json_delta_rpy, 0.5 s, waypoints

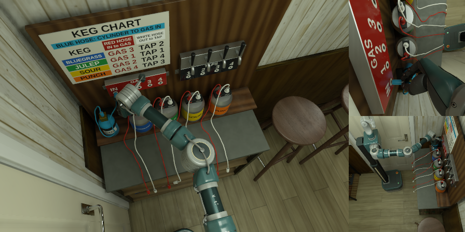R 792 -21 1123, 70 51 -50, -36 -36 -86, 2, tips 14 33 125, 24 49 125, 7 52 126, -10 40 66, -21 39 60. Base. Camera 227 -66 2057, 39 -16 -91, -37 -93 0

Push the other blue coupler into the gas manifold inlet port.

{"arm": {"position": {"x": 15.5, "y": -1.3, "z": 1.8}, "rotation": {"roll": 0.0, "pitch": -0.1, "yaw": -0.1}, "grip": 0.00, "thumb": {"thumb_x": 1.6, "thumb_y": 10.7, "thumb_z": -2.0}, "index": {"index_x": -1.0, "index_y": -1.0, "index_z": -1.0}, "middle": {"middle_x": -1.0, "middle_y": -5.1, "middle_z": -2.9}, "ring": {"ring_x": 0.0, "ring_y": 0.2, "ring_z": -3.4}, "little": {"little_x": 0.0, "little_y": 0.0, "little_z": -3.2}}, "base": {"forward": 0.1, "left": -0.4, "turn_left": 0.0}}
